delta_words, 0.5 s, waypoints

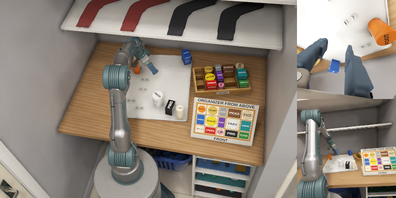R -119 1430 1343, 28 93 25, -50 -8 86, 51. Base. Camera 1526, -7 79 61, 100 9 0

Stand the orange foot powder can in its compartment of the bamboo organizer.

R left 108 up 33 away 53 tipaway 8 ccw 27 tipright 14 B500500500
